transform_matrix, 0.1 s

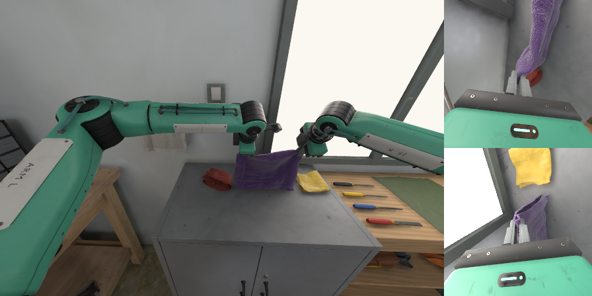R 681 -242 1107, 57 4 -82, -82 -4 -57, 6. L 662 -22 1108, 58 3 -82, -81 -4 -58, 6. Base. Head 6 28. Camera 147 8 1397, 88 9 -47, 11 -99 0
right matrix: 0.058 -0.821 0.568 0.681 -0.998 -0.045 0.036 -0.242 -0.005 -0.569 -0.822 1.107; gripper: 0.006
left matrix: 0.053 -0.815 0.577 0.662 -0.999 -0.043 0.030 -0.022 0.000 -0.578 -0.816 1.108; gripper: 0.006
base: 0.000 0.000 0.000
head: 0.106 0.490

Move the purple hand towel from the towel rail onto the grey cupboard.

right matrix: 0.058 -0.822 0.566 0.657 -0.998 -0.046 0.036 -0.244 -0.003 -0.567 -0.823 1.074; gripper: 0.004
left matrix: 0.053 -0.815 0.577 0.639 -0.999 -0.044 0.029 -0.023 0.001 -0.578 -0.816 1.075; gripper: 0.004
head: 0.105 0.491
